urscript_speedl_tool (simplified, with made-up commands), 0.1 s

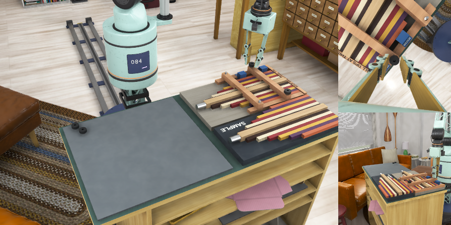R 401 828 1482, 0 100 1, -82 -1 58, 35. Camera 927, 0 61 79, 100 0 0

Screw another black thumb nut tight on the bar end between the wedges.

speedl(in_tool([0.000, 0.000, 0.000, 0.03, -0.03, -1.58]), a=5)
rq_move(204)
